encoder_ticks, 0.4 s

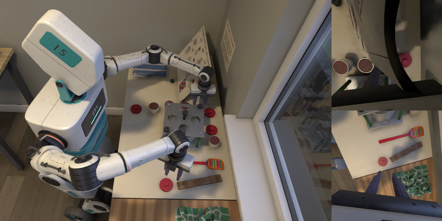R joints 127 18 -125 77 -51 80 145, 520 -121 192, 0 0 -100, 98 -17 0, 40. L joints 84 48 -81 67 84 -93 123, 559 384 50, -1 0 -100, 97 26 -1, 44. Torso joints 254. Base. Camera 558 -571 1172, -12 61 -78, 97 25 5
3492,2249,627,2924,1473,2959,3695,40,3000,2596,1128,2809,3009,990,3451,44,254,0,0,2048

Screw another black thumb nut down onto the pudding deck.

3491,2249,627,2924,1472,2959,3695,40,2998,2598,1106,2810,3017,1015,3449,44,255,0,0,2048
